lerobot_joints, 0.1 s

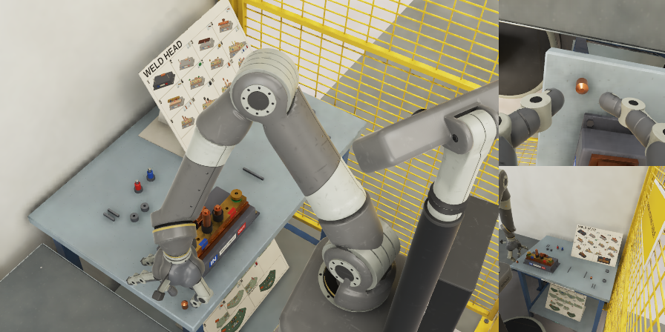R joints 10 30 25 134 -41 26 39, 427 91 58, 0 0 -100, 100 -2 0, 36, tips 0 -31 176, 30 125 157, 0 29 178, -30 125 157. Torso joints 831. Camera -69 748 1446, 29 -59 -75, -89 -45 0
{"j1.pos": 9.5, "j2.pos": 29.7, "j3.pos": 25.4, "j4.pos": 133.7, "j5.pos": -40.6, "j6.pos": 26.1, "j7.pos": 39.4, "grip.pos": 24, "thumb_x.pos": 0.0, "thumb_y.pos": -30.7, "thumb_z.pos": 175.8, "index_x.pos": 30.3, "index_y.pos": 124.6, "index_z.pos": 156.9, "middle_x.pos": 0.0, "middle_y.pos": 28.5, "middle_z.pos": 178.0, "ring_x.pos": -30.3, "ring_y.pos": 124.6, "ring_z.pos": 157.0, "t1.pos": 831.2}

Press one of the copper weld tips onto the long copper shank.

{"j1.pos": 9.6, "j2.pos": 29.7, "j3.pos": 25.4, "j4.pos": 133.8, "j5.pos": -40.6, "j6.pos": 26.1, "j7.pos": 39.4, "grip.pos": 23, "thumb_x.pos": 0.0, "thumb_y.pos": -30.4, "thumb_z.pos": 175.7, "index_x.pos": 30.3, "index_y.pos": 124.7, "index_z.pos": 156.8, "middle_x.pos": 0.0, "middle_y.pos": 28.6, "middle_z.pos": 178.0, "ring_x.pos": -30.3, "ring_y.pos": 124.5, "ring_z.pos": 157.1, "t1.pos": 831.2}
